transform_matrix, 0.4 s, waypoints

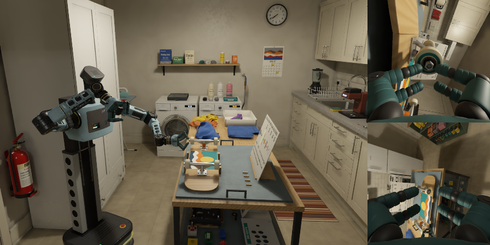R 540 -228 392, 79 0 -61, -57 -36 -74, 30, tips 19 -23 109, 19 23 109, -19 23 109, -19 -23 109. L 635 324 112, 92 39 0, -10 24 97, 19, tips 19 17 109, 19 -18 109, -19 -17 109, -19 17 109. Base. Camera 1450 -1280 738, -46 85 -26, 88 47 -1
right matrix: 0.223 -0.568 0.792 0.540 -0.931 -0.364 0.001 -0.228 0.288 -0.738 -0.611 0.392; gripper: 0.030; thumb: 0.019 -0.023 0.109; index: 0.019 0.023 0.109; middle: -0.019 0.023 0.109; ring: -0.019 -0.023 0.109
left matrix: -0.378 -0.098 0.921 0.635 0.890 0.236 0.391 0.324 -0.255 0.967 -0.002 0.112; gripper: 0.019; thumb: 0.019 0.017 0.109; index: 0.019 -0.018 0.109; middle: -0.019 -0.017 0.109; ring: -0.019 0.017 0.109
base: 0.000 0.000 0.000

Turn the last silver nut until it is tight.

right matrix: 0.223 -0.568 0.792 0.540 -0.932 -0.364 0.002 -0.228 0.287 -0.738 -0.610 0.392; thumb: 0.019 -0.023 0.108; middle: -0.019 0.023 0.110
left matrix: -0.106 -0.376 0.921 0.630 0.257 0.884 0.391 0.336 -0.961 0.278 0.003 0.125; gripper: 0.018; index: 0.019 -0.017 0.109; middle: -0.019 -0.017 0.108
